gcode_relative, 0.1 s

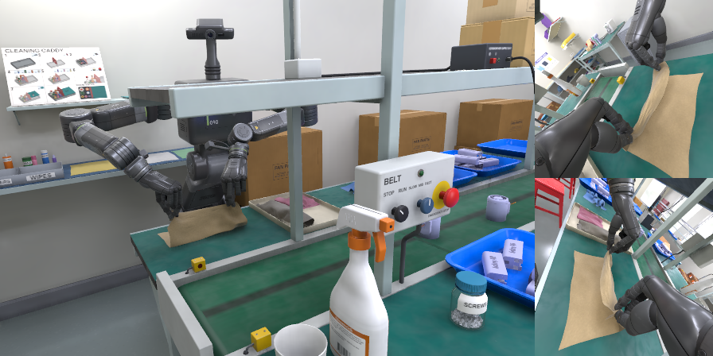R 475 -353 85, 4 6 -100, 54 84 7, 0, tips 16 39 123, 24 51 126, 5 41 122, -10 43 56, -22 42 51. L 483 -172 83, 6 -4 -100, -77 64 -7, 0, tips 15 -37 126, 23 -48 125, 7 -50 126, -10 -43 56, -22 -42 51. Base. Camera 1482 -620 461, -83 49 -27, 51 86 -5

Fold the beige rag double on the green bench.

T1 G91 G1 X-7.9 Y-0.3 Z-3.6
T2 G91 G1 X-6.9 Y0.9 Z-3.5 A0.0 B0.0 C0.0 S0.1
